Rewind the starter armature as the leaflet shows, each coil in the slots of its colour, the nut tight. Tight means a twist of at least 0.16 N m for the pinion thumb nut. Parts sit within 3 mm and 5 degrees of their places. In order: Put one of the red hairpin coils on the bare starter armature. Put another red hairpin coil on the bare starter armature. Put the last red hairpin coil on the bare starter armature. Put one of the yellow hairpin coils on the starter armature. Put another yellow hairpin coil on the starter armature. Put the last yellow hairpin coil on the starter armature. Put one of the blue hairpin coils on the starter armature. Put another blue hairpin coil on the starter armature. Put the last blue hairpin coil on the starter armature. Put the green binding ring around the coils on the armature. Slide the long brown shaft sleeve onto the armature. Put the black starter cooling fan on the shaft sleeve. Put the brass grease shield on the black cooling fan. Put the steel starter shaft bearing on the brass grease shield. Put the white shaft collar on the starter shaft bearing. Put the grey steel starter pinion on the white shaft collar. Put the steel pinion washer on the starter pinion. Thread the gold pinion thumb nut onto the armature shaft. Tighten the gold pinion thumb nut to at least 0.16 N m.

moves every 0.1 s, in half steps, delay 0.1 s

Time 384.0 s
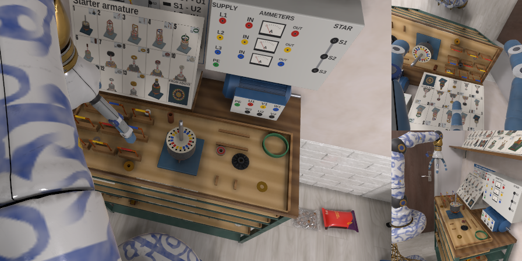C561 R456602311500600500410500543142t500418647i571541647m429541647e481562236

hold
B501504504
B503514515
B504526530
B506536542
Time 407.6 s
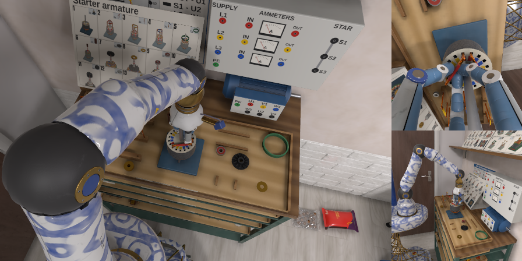C561 R499666338500600501419500441006t500486647i508505646m493505646e464567273

Rt500495500i506503500m493503500
Rt500498500
Rm497501501
hold
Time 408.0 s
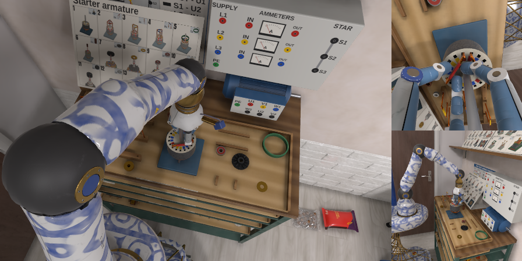C561 R499666338500600501419500441017t500482646i514508646m486508646e464567273

hold
R500480500t500495500i506503500m494503500
R503456503
R514428515
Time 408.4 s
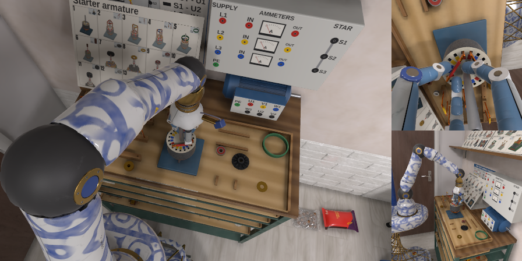C561 R499662338500600501419501441025t500479646i518510646m482510646e463567272

R524410527
R511404541
R483414544498504501500
R444446540498526501500
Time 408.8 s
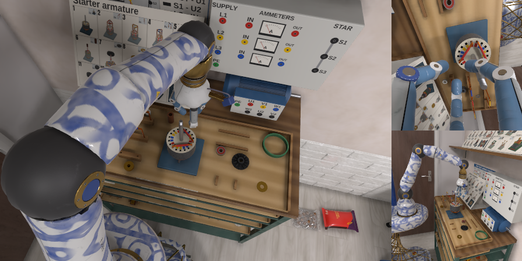C561 R501643345500600501419500442029t500478646i520511646m480511646e464567273

R418482532500554500500e469500508
R403508524500578500500
R403524516498592501500
R410532512498598501500
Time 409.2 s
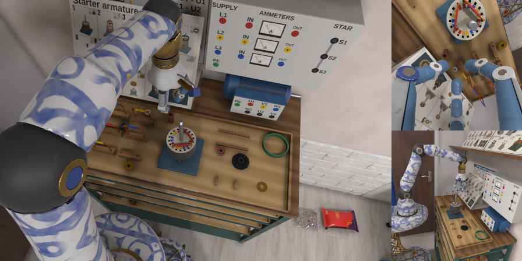C561 R482643350500600500401500489029t500478646i520511646m480511646e457567274

R418534510500598500500
R423534506501600502500
R426534503501600502500
R426536503500600500500
